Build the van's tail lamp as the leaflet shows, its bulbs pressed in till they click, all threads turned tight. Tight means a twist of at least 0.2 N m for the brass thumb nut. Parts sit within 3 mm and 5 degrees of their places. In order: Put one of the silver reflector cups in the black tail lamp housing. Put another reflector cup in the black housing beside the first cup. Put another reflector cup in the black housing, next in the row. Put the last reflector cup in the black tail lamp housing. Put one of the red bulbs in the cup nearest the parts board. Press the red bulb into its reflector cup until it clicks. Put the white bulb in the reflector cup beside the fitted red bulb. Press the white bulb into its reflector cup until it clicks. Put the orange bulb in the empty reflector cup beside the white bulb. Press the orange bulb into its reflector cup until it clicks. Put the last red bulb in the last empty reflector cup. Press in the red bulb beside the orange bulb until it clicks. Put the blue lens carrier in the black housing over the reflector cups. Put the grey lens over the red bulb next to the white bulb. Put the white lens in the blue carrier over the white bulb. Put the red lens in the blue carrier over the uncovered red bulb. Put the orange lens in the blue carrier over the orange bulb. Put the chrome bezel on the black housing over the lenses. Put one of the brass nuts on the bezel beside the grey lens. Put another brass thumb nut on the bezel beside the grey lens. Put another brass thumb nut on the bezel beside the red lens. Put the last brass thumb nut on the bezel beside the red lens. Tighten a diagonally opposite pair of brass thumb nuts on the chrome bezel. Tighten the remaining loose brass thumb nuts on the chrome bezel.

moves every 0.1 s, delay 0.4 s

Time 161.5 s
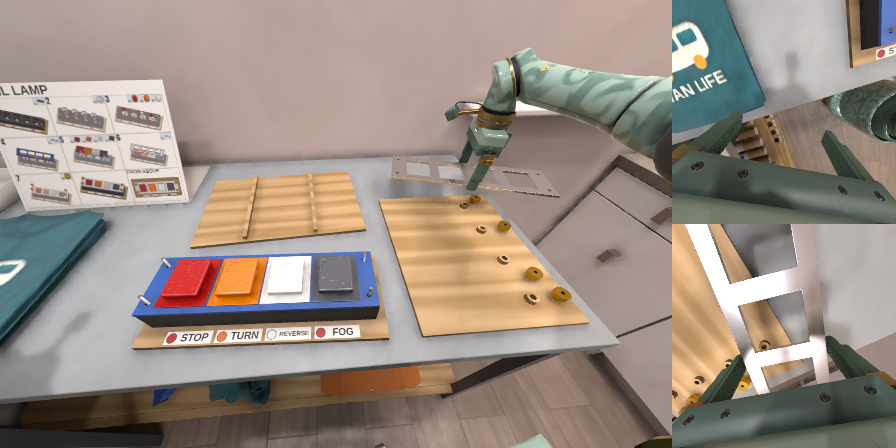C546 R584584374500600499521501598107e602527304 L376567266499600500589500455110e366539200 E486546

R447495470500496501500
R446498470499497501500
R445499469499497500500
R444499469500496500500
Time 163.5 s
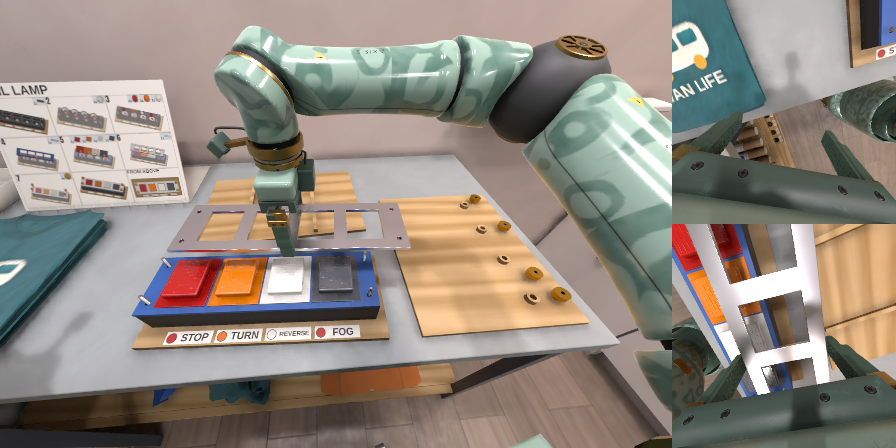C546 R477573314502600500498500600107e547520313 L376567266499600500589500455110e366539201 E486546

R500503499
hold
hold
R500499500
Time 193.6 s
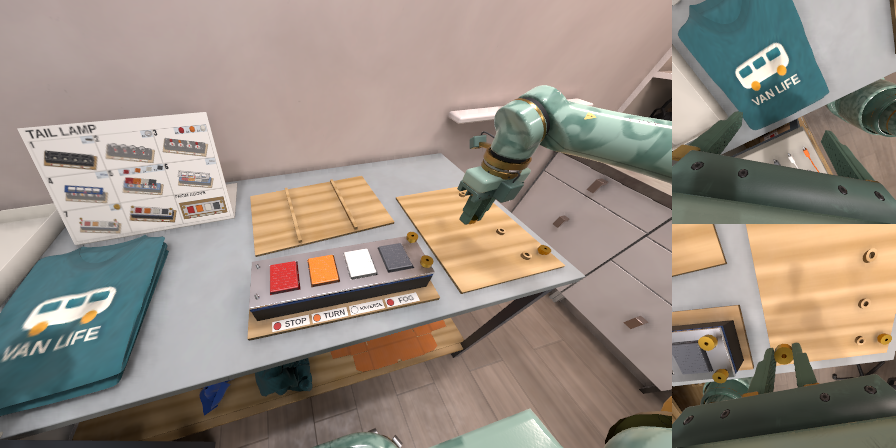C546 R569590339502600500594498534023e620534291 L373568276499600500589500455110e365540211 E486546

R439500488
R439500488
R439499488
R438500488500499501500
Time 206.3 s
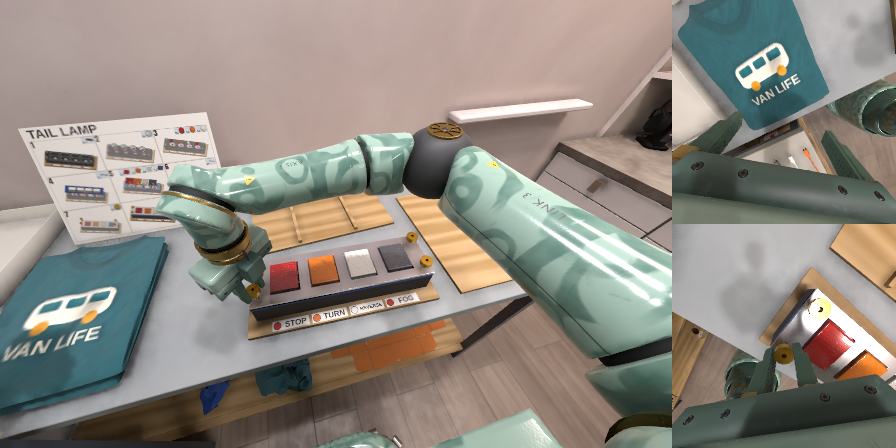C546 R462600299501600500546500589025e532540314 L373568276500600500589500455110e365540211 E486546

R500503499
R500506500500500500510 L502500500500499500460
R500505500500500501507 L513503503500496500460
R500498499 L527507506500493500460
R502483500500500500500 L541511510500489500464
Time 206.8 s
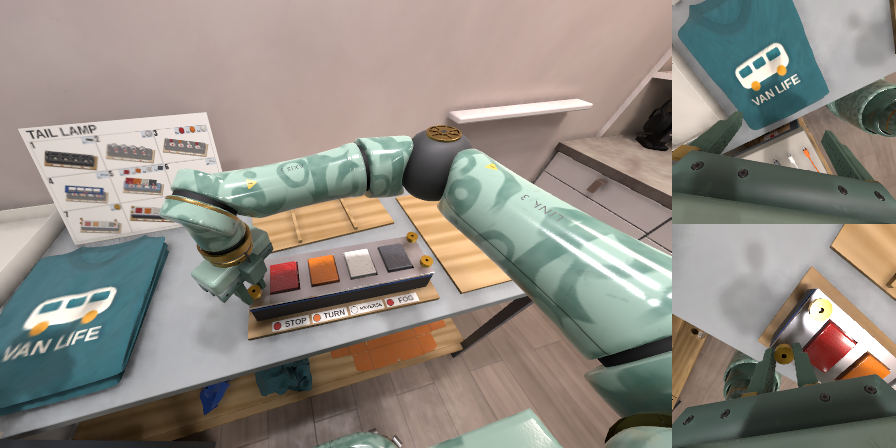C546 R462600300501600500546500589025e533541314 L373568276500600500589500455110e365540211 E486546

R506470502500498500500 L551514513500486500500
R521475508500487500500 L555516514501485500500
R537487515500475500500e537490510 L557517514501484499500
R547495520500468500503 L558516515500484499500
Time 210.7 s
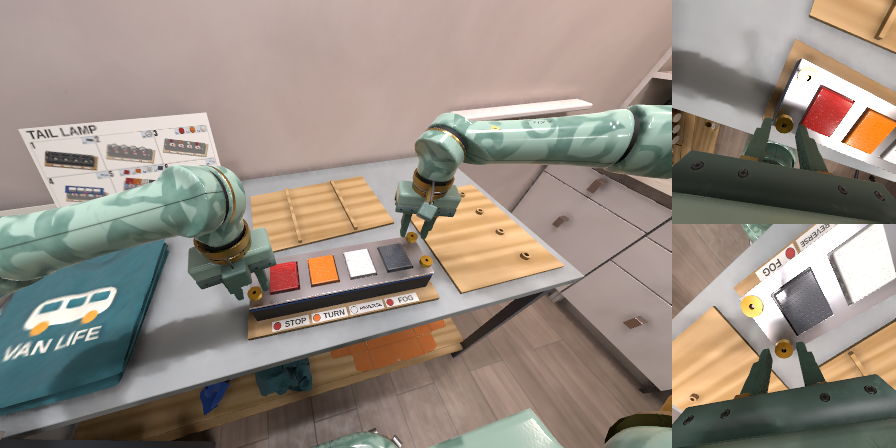C546 R545600336501600500401501513035e607530303 L461600300500600500592500540034e395553272 E486546

R500499499500500500479 L500500499500500500480
hold
hold
hold
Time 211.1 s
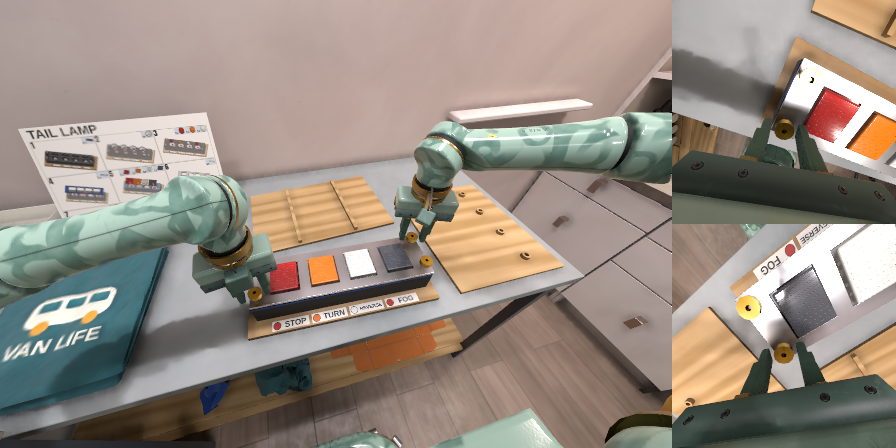C546 R545602336501600500401501513035e607530303 L461602300500600500592500540034e396554271 E486546

R500499500500503500500 L499499500500504500500
R500499500500522500500 L499499500501523500500e501509499
R500500500500542500500 L499500500501543500500
R500500500500551500500 L499500500500552500500e504517498
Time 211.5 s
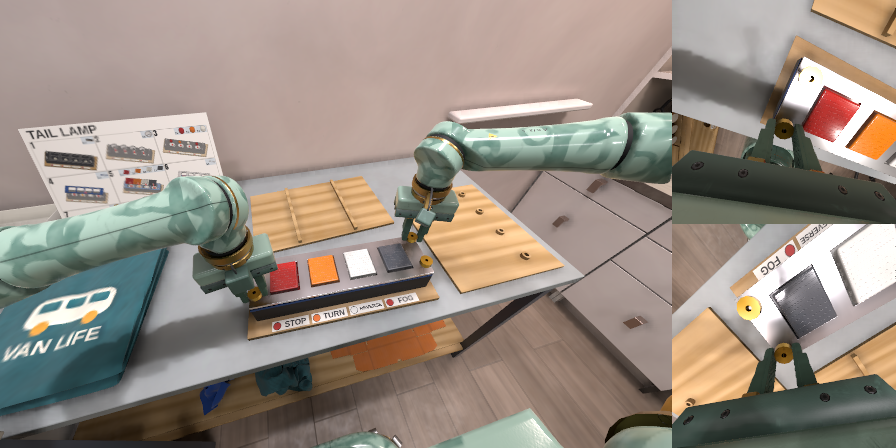C546 R545602336501600500401501514023e607530303 L461602300500600499592500540024e395554271 E486546

R501500500500554500500 L499500500500554500500
R501500500500554500500 L499500500501554500500e505519498
R501500500500553500500 L499500500501554500500
R501500500500553500500 L499500500500554500500e507518497
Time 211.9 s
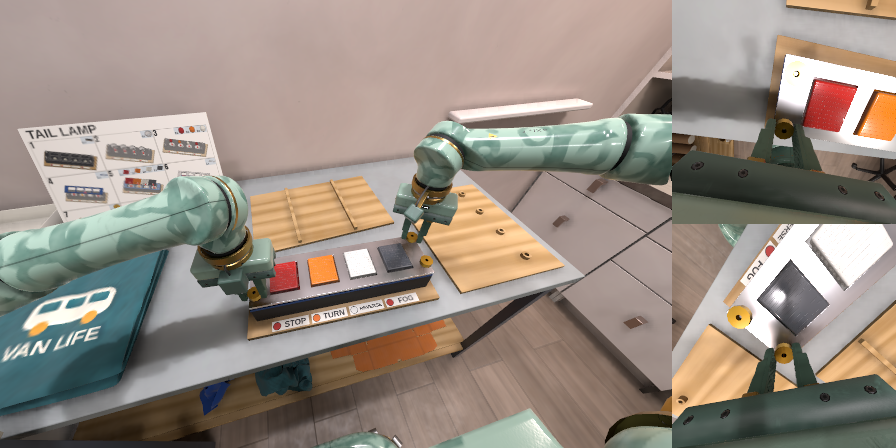C546 R544602336501600500415501553023e607532303 L461602300500600500600500497024e396559271 E486546

R501500500500553500500 L499500500500554500500
R501500500501554500500 L499500500500554500500e502504499
R501500500500554499500 L499500500501554500500e499498501
R501500500500553499500 L499500500501554501500e500499501
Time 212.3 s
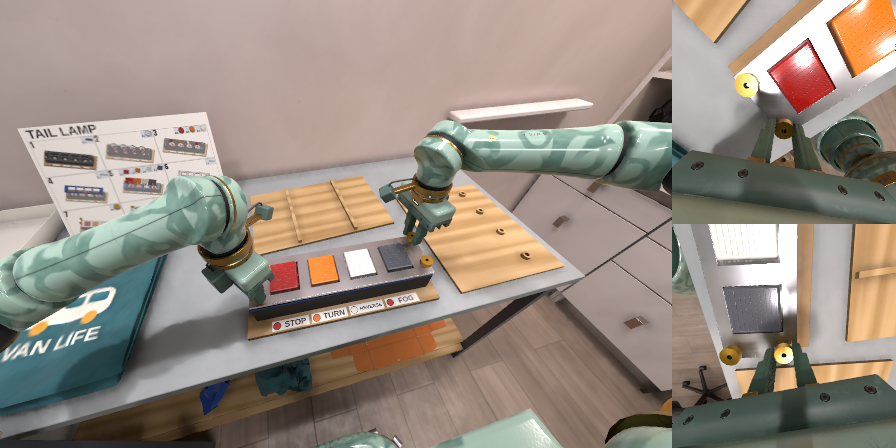C546 R545601336501600500479500598023e608535303 L461602300500600500566500425024e399566270 E486546

R501500500501553500500 L499500500501554501500e500500501
R501500500501554500500 L499500500500554500500e500500500
R501500500500554499500 L499500500500554500500e500501499
R501500500500553499500 L499500500501554500500e500500499
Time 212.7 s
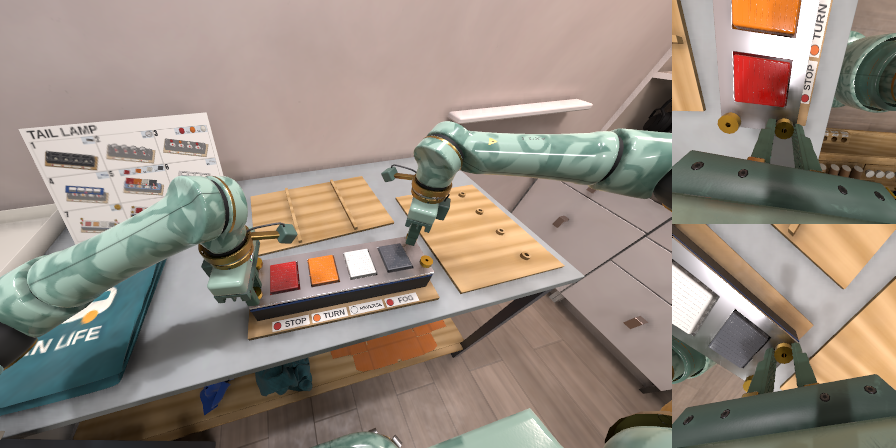C546 R544602336501600499556500583023e608538303 L461602300500600500491500400024e399568270 E486546

R501500500500554499500 L499500500501555501500e500500500
R501500500500553500500 L499500499501554501500e499500500
R501500500500553499500 L499500499500554500500e499500500
R501500500500553499500 L499500499500554500500e500501499
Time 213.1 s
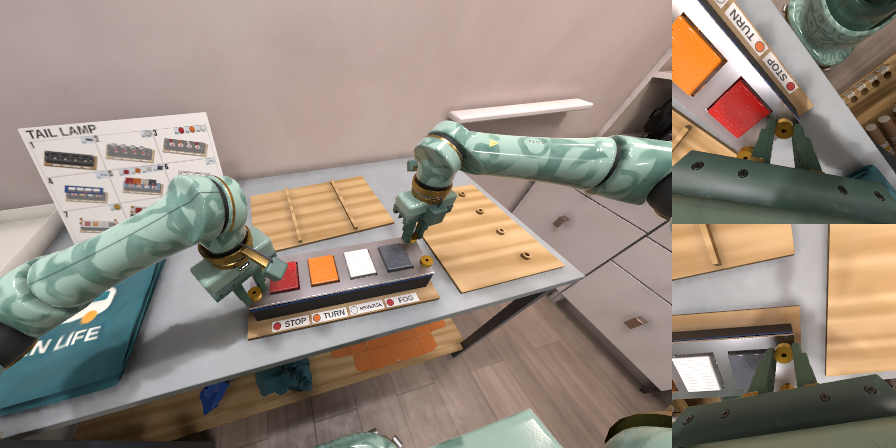C546 R544602336501600499599499517023e609541303 L461602300499600500421499438024e400568270 E486546

R501500500501554500500 L499500499500554501500e500499500
R501500500501554499500 L499500500501554501500e499499500
R501500500500553499500 L499500500500554500500e499499500
R501500500500553500500 L499500500500554500500e499500499
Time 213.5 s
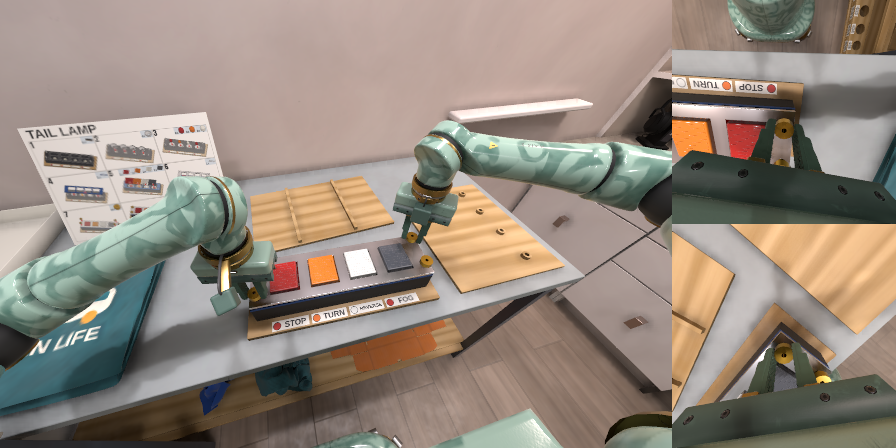C546 R544602336501600499581499441023e609544302 L461602300499600500401499515024e400569269 E486546

R501500500500553500500 L499500500501554500500
R501500500500554500500 L499500500501554500500
R501500500500550500500 L499500500501550501500
R501500500500531500500 L499500500501531500500
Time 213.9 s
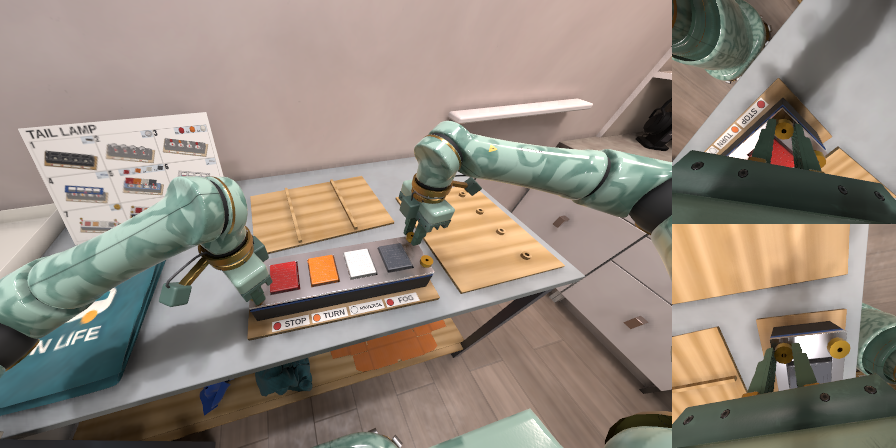C546 R544602336501600500513500401023e609547302 L461602300500600500444500583023e400568270 E486546

L499500500500511500500
hold
R501500500500500499500
hold
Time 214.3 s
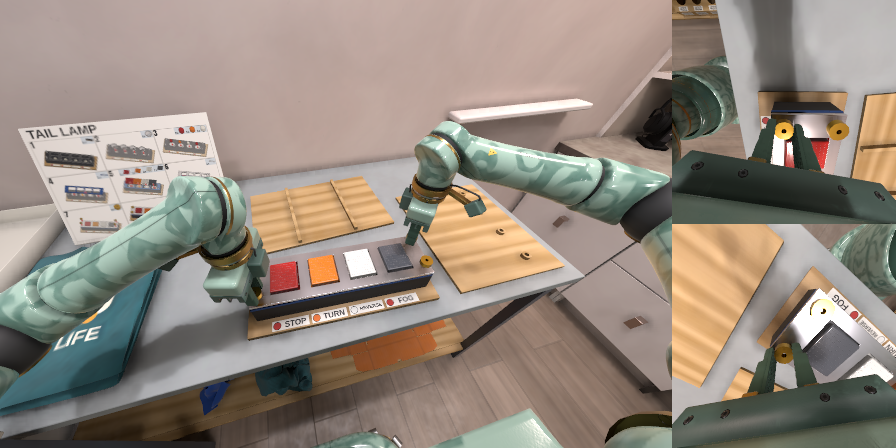C546 R544602336500600500442500418023e609551302 L461602300500600500515500599023e402573269 E486546

hold
R501500500500499500510 L499500500501499501510
R501500500500499500509 L499500500501499501509
hold
hold
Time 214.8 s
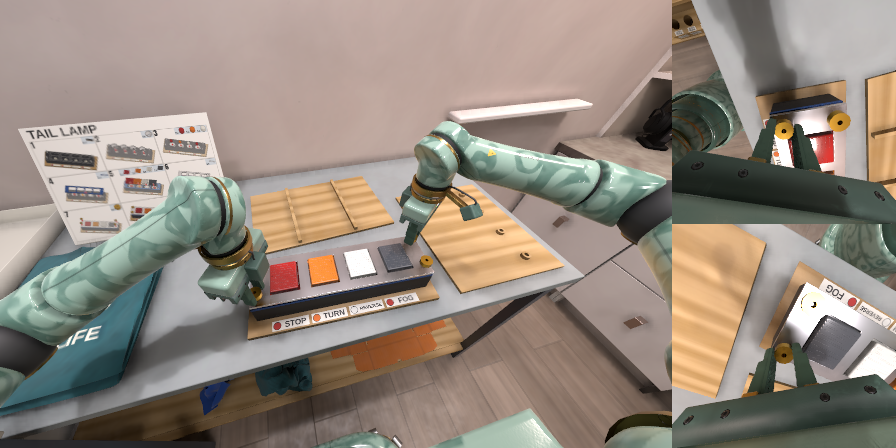C546 R544602336500600499439500421023e609551302 L461602300500600500520500598023e402573269 E486546

R500499499500496500500 L500499499500496500500
R500499499500478500500 L500499499500478500500
R500500500500458500500 L500500499499458500500
R500500500500448500500e501488501 L500499500500449499500
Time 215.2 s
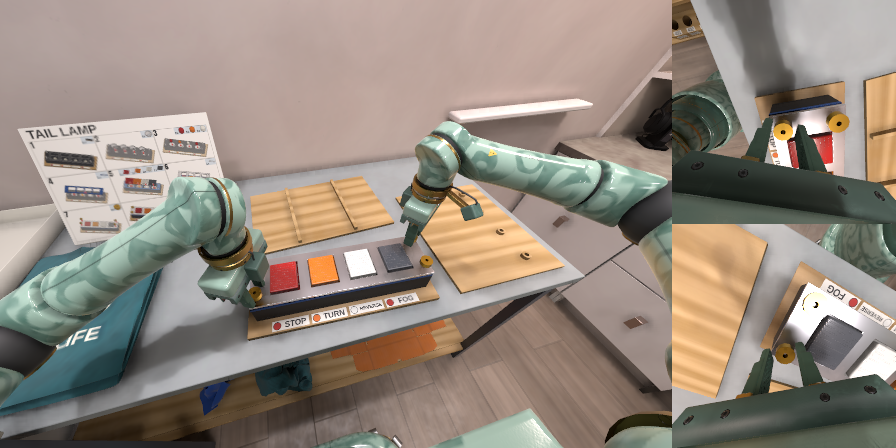C546 R545602336500600499439500421032e609551302 L461602300499600501519500598032e402573269 E486546

R500499499500446500500 L500499500500448500500
R500499499500446500500 L500499499500448500500e495484503
R500499499500447500500 L500499499500448500500
R500499500500447500500 L501500499500448500500
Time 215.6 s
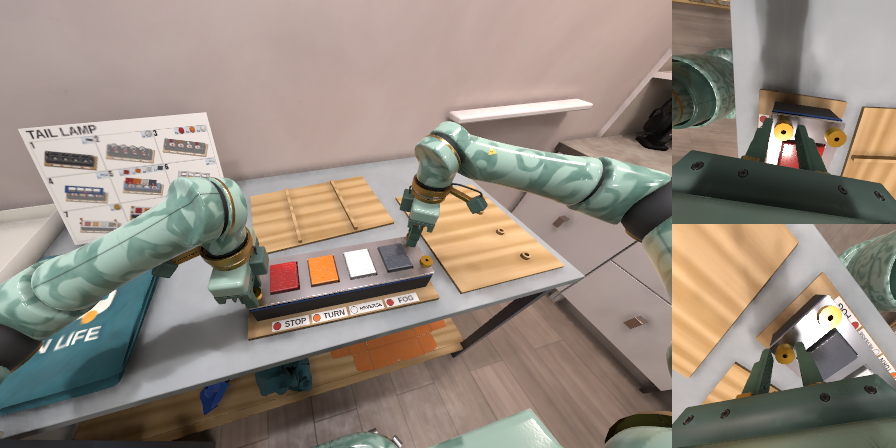C546 R545602336501600499488499401032e609548302 L460602300499600500467499595032e399568269 E486546

R500499500500447500500 L500499500500448500500
R500500499500447500500 L500499499500448500500e496487501
R500499499500446500500 L500499499500448500500
R500499499500446500500 L500500499500448500500
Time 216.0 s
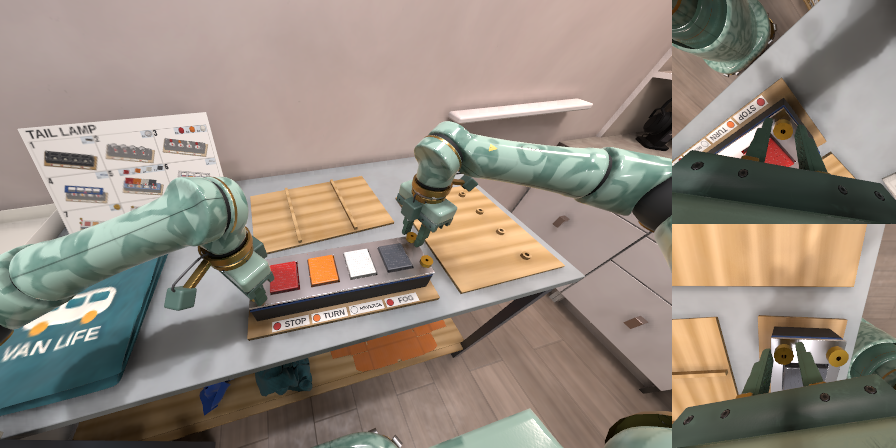C546 R545602336501600499564499423032e609544302 L461602300499600500410499543032e397560271 E486546

R500499500500447500500 L500499500500448500500
R500499500500447500500 L500499499500447500500
R500499500500446500500 L500499499500447500500
R500500499500446500500 L500499499500448500500e500487501
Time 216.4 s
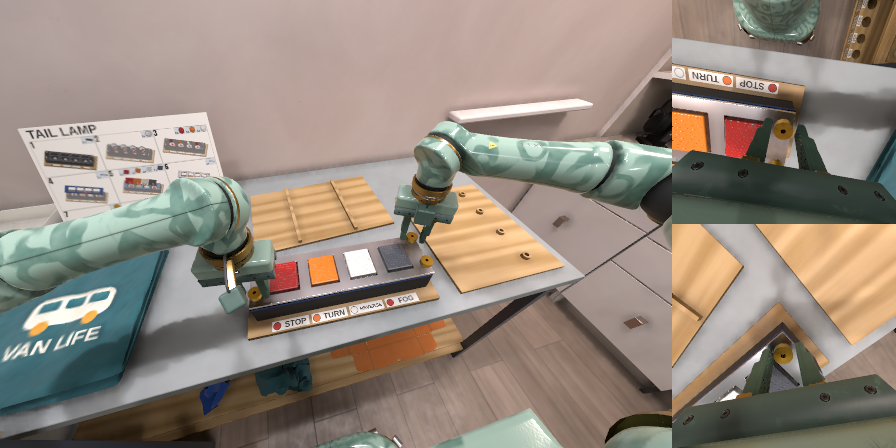C546 R545602336501600500600499493032e609541303 L460602300499600500406499466032e396553272 E486546

R499500499500447500500 L500500500500448500500
R500499499499447500500e498490501 L500500500500448500500
R500499500500446500500 L501499499500448500500
R500499500500446500500 L501499499500448500500
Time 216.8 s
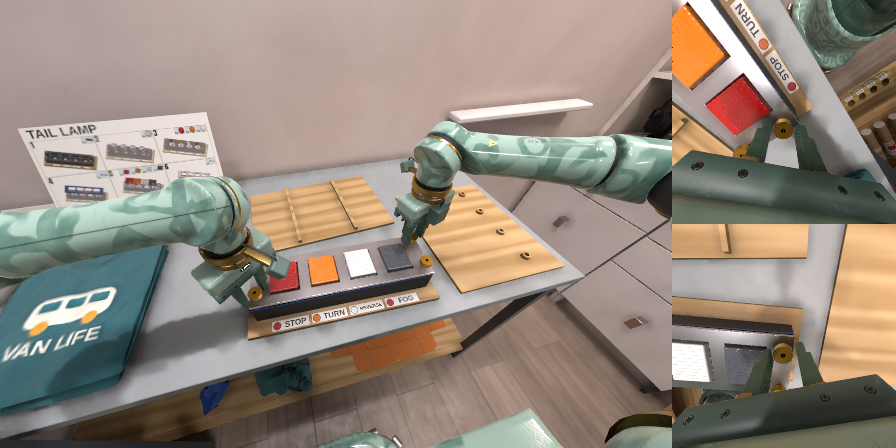C546 R545602336501600500574499568032e609538303 L460602300499600500459499409032e395546272 E486546

R500499499500447500500 L500499499500448500500
R500499499500446500500 L500499499500447500500
R500499500500447500500 L500499499500447500500
R500500499499447500500 L500499500500448500500
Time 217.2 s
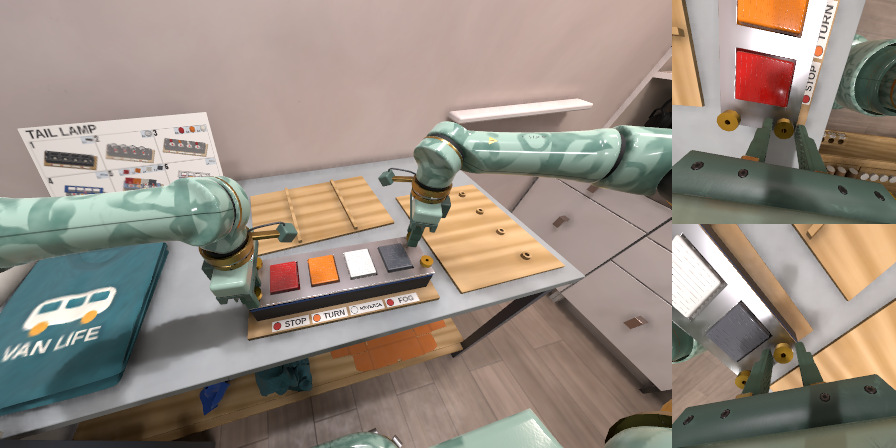C546 R545602336501600500502500600032e608535303 L461602300499600500535500406032e395539273 E486546

R500500500499450500500 L500499500500451500500e502489500
R500499500500469500500 L500500499500470500500
R500499499500489500500 L500500499500489500500
hold
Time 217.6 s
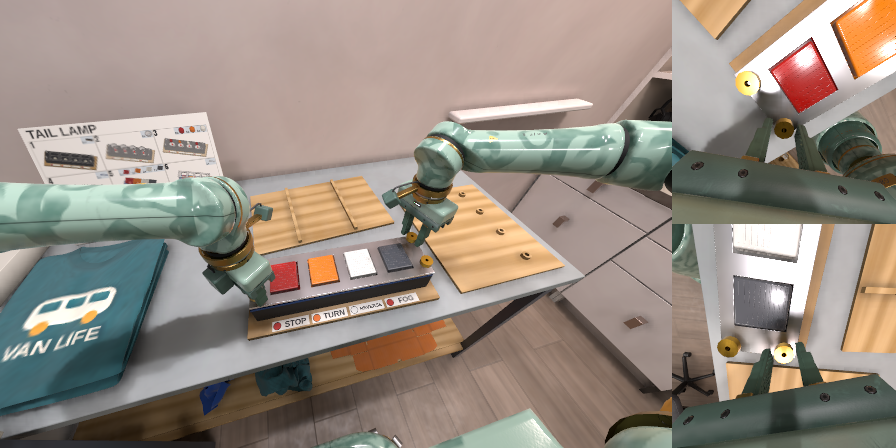C546 R545602336501600500429501571032e608533303 L460602300499600500592501460032e397531273 E486546

hold
R500499500500500500482 L500499500500501500482
hold
R500500499 L500500499
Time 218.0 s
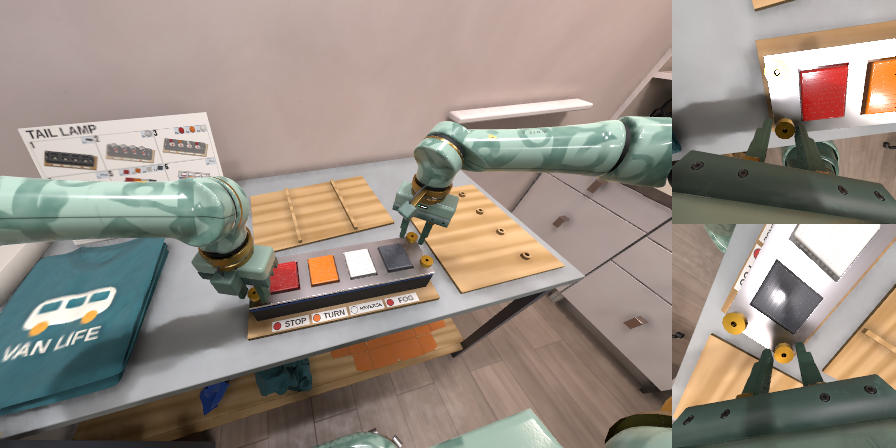C546 R545602336501600500412501548032e608532303 L460602300499600500599501487032e397530273 E486546

hold
R500500499500504500500 L500500499500504500500
R500500499500523500500 L500500499500523500500
R500500499500543500500 L500500500500543500500
R500500499500552500500e502503499 L500500500500553500500
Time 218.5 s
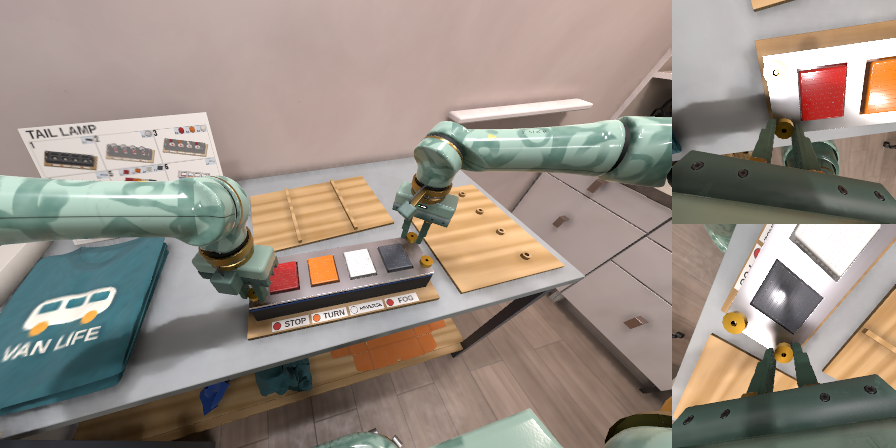C546 R545602336501600500412501548024e607532303 L461602300499600500599501486023e397530273 E486546

R500500499501553500500 L500499500500554500500
R500500499501553500500 L500499499500554500500
R500500500500553500500 L500499499500554500500
R500500500500553500500 L501499499500554500500
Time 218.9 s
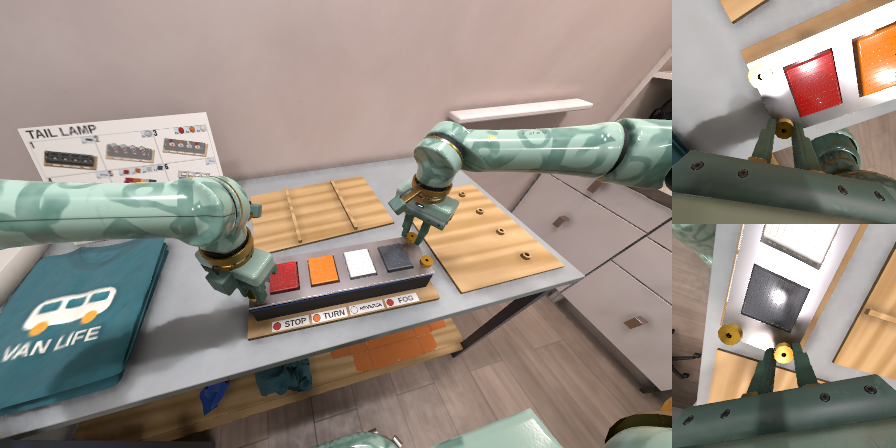C546 R545602336501600500441501581024e608533303 L461602300499600500584501446023e396535273 E486546

R500500500501553500500 L501499499500554500500
R500500500501554500500 L501499499499555500500e499520499
R501500500501554500500 L501499499499555500500
R501500500501554500500 L500499499500555499500
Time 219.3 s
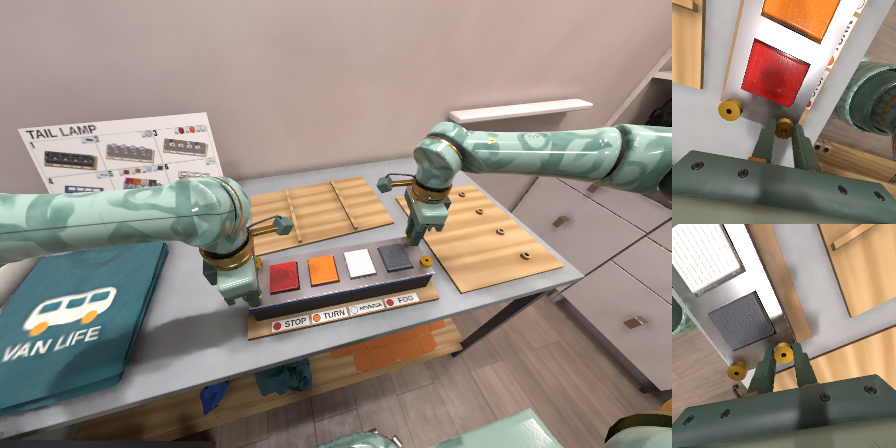C546 R545602336501600499517500599024e608536303 L460602300499600500518500402023e395541273 E486546

R501500500501554500500 L500499499500555499500
R501500500501554500500e500504500 L500499499500555500500
R501500500501554500500 L500499499500555500500
R501500500501554499500 L500499499500554500500
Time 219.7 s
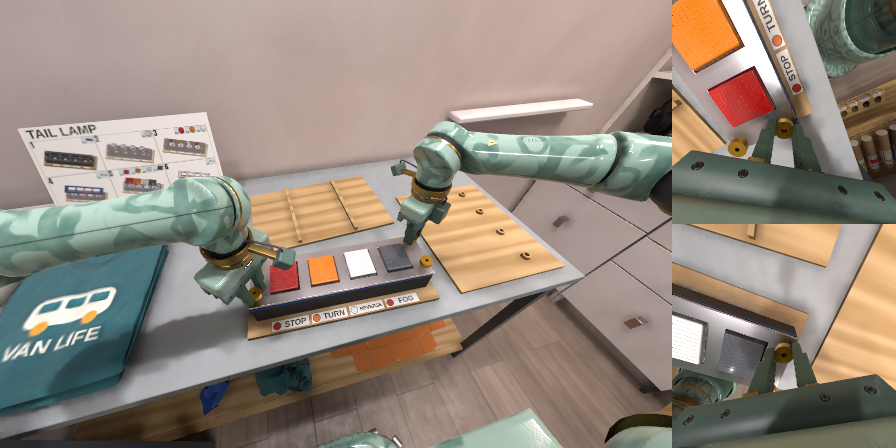C546 R545602335501600499583499556023e609539303 L461602300498600500440499420023e395549272 E486546

R501500500501554499500 L500499499500555500500e503518497
R501500500501553500500 L499499499500555500500
R501500500500554500500 L499499499500555500500
R502500500500554499500 L499499499500554500500e505518497
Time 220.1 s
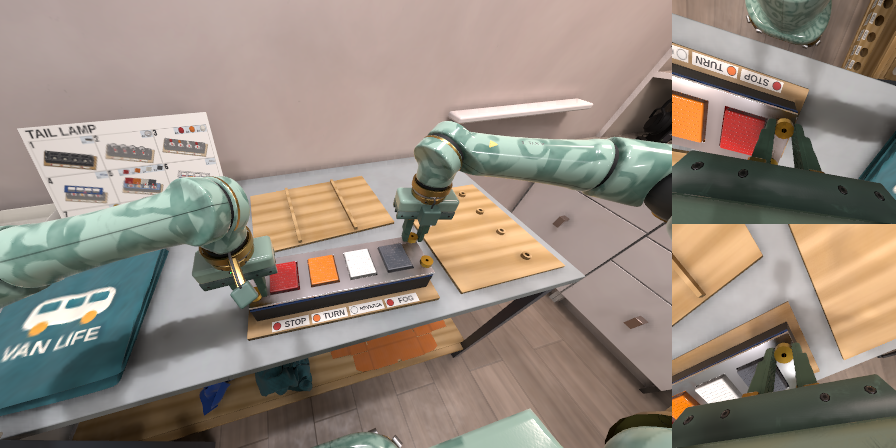C546 R544602335501600499598499479023e609542302 L461602300499600500400499490023e396556271 E486546

R502500500500554499500 L499499499500554500500
R502500500500554499500 L499499499500554500500
R502500500500554499500 L498499500501551500500
R502500500500554499500 L498499500501532500500
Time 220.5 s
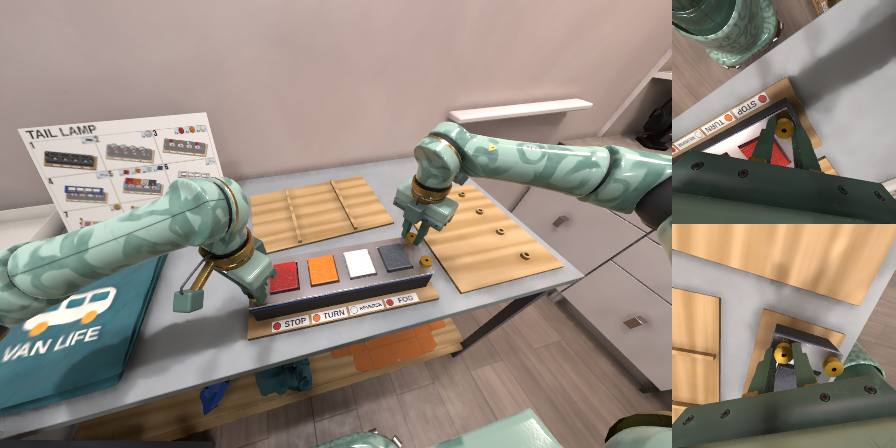C546 R544602336500600499552499415023e609545302 L461602300499600500425499567023e398564270 E486546

R502500500500550499500 L498499500500511500500
R502500500500531499500 L498499500500502501500
R502500500500511499500
hold
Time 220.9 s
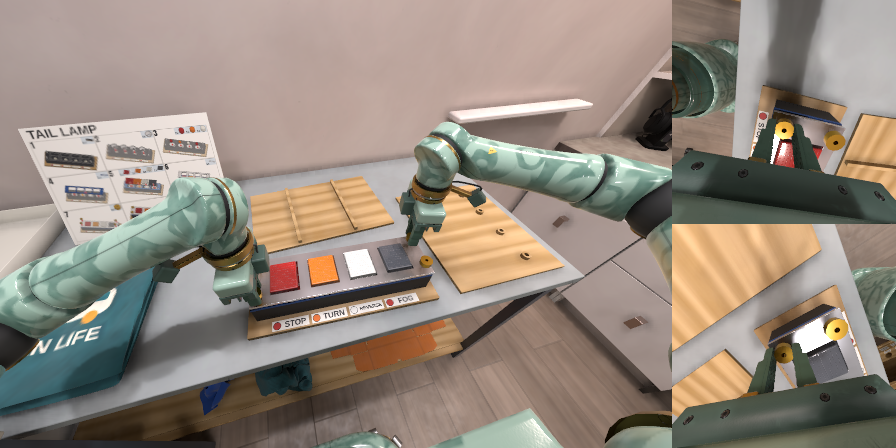C546 R544602336500600500474500403023e609549302 L461602300500600500491500600023e400570269 E486546

hold
R502500500500500499510 L498499500500499501510
R502500500500500499509 L498499500500499501509
hold
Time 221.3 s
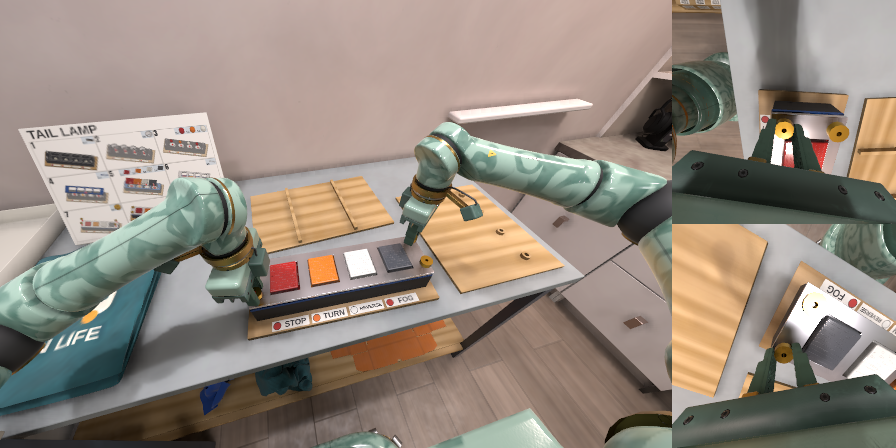C546 R544602336500600500440500420023e609551302 L461603300500600500496500600023e400570269 E486546

R500499499500499500500
R499499499500495500500 L500499499500496500500e501502500
R499499499500477500500 L500499499500479500500e498497501
R500499500500458500500 L500499500500460500500
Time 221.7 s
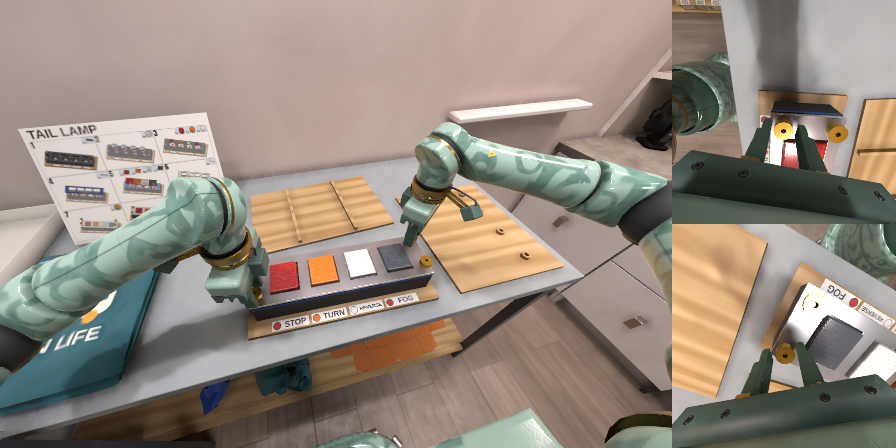C546 R545602336501600500439500421032e609551302 L461602300500600500496500600032e400570269 E486546

R500499500500449500500e501488501 L500499500500451500500
R500500499500447500500 L501499499500449500500
R500499499500447500500 L500500499500448500500
R500499499500447500500 L500499499500449500500e496485502
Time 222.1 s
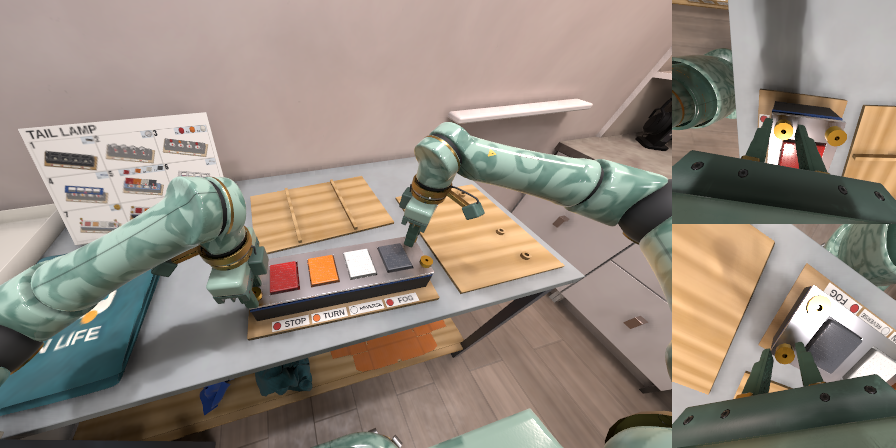C546 R545602336501600500460500408032e609549302 L460602300500600500474500596032e399567270 E486546

R500499500500446500500 L500499499500449500500
R500499500500447500500 L500500499500449500500
R500499499500448500500 L500500500500449500500
R500500499500446500500 L500499499500449500500
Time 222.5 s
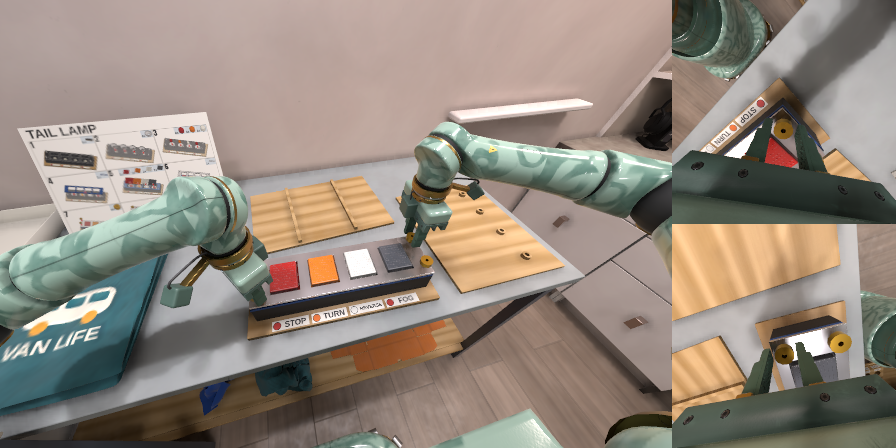C546 R545602336501600500538499407032e609545302 L460602300499600500414499550032e397560271 E486546

R500499500500447500500 L500499499500449500500e499486502
R500499500500447500500 L500499499500449500500
R500499499500446500500 L500499500500449500500
R500499499500447500500e499490500 L500499500500449500500
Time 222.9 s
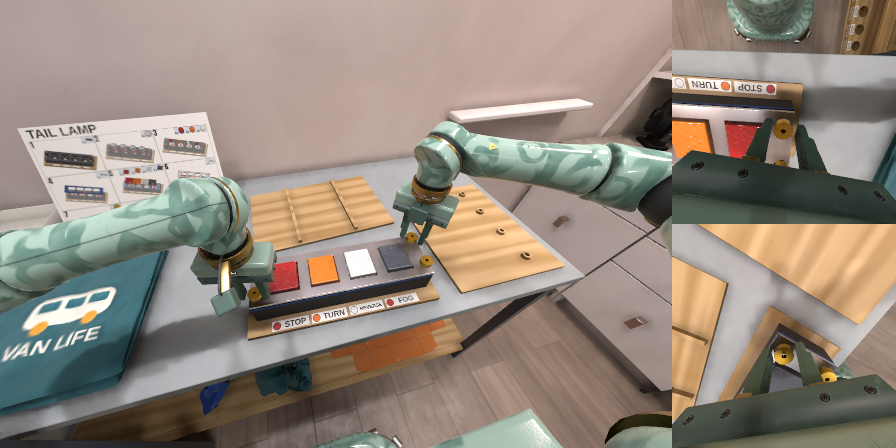C546 R545602336501600500593499463032e609542302 L461602300499600500403499475032e395552272 E486546

R500499499500448500500 L501499499500449500500
R500499500500447500500 L501499499500450500500e500487501
R500500500500446500500 L500500499500449500500
R500500500500447500500 L500500499500449500500
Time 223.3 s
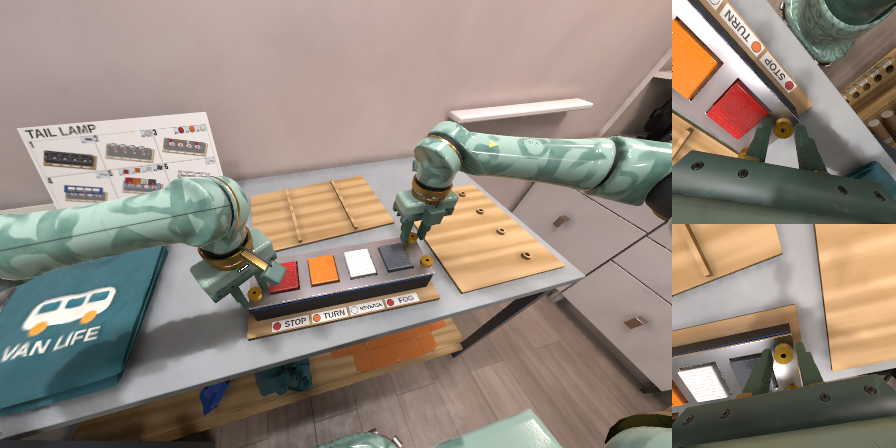C546 R545602336501600500586499551032e609539303 L460602300499600500457500410032e395545272 E486546

R500499499500447500500 L500499499500449500500
R500499499500447500500 L500499499500449500500
R500499499500447500500 L500499500500449500500
R500499500500447500500 L500499500500449500500
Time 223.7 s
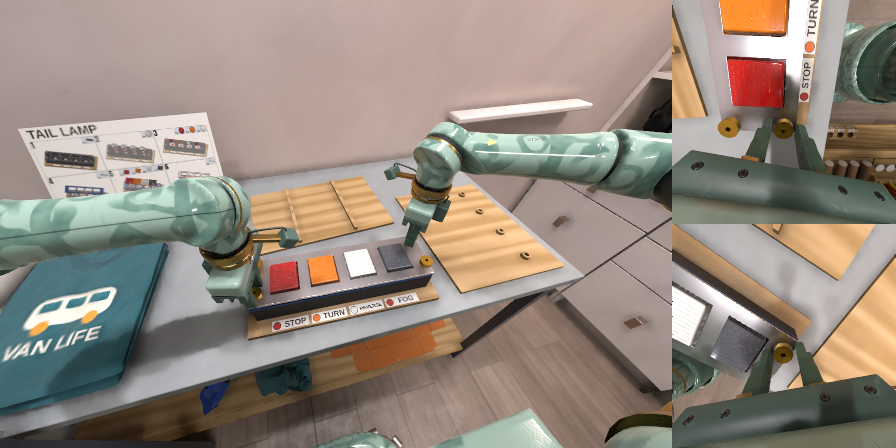C546 R545602336501600500533500594032e608536303 L461602300499600500522500403032e396539273 E486546

R500499500500447500500e498490501 L500499499500449500500e503488500
R500500499499450500500 L500500499500452500500
R500499499500470500500 L500500499500471500500
R500499500500490500500 L500499500500490500500
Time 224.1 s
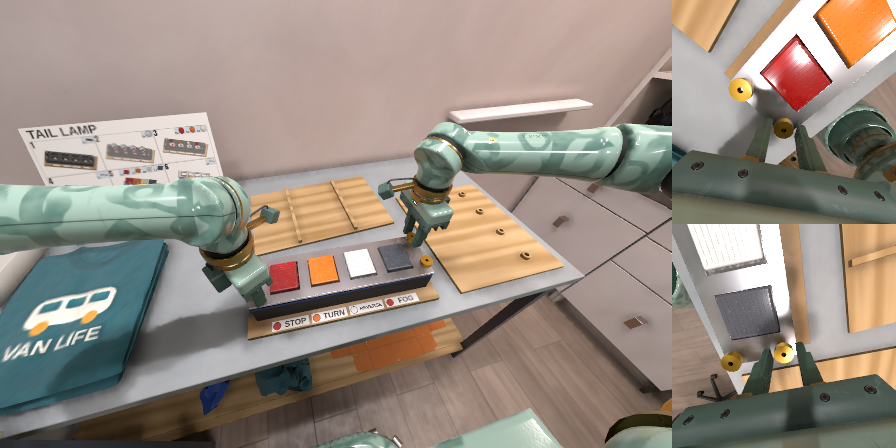C546 R545602336501600500455500589032e608534303 L461602300499600500584501446032e397532273 E486546

hold
R500500499500500500500
hold
R500499500500500500482 L500499499500500500482
